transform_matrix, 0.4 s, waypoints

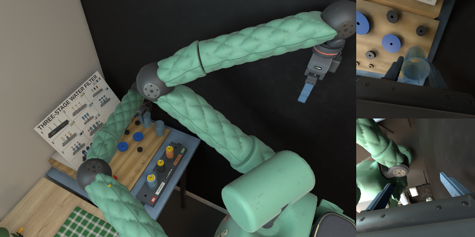R 103 -366 1522, 0 0 -100, 0 -100 0, 110. L 766 -356 992, 1 0 -100, 6 -100 0, 55. Base. Camera 133 316 2059, 34 -54 -77, -86 -51 -2
right matrix: 1.000 0.001 -0.002 0.103 0.001 -1.000 0.002 -0.366 -0.002 -0.002 -1.000 1.522; gripper: 0.110
left matrix: 0.998 0.057 0.006 0.766 0.057 -0.998 0.002 -0.356 0.007 -0.001 -1.000 0.992; gripper: 0.055
base: 0.000 0.000 0.000

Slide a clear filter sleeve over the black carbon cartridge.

right matrix: 1.000 0.000 -0.001 0.102 0.000 -1.000 0.001 -0.365 -0.001 -0.001 -1.000 1.523
left matrix: 0.998 0.057 0.005 0.704 0.057 -0.998 0.001 -0.303 0.005 0.000 -1.000 1.073; gripper: 0.052
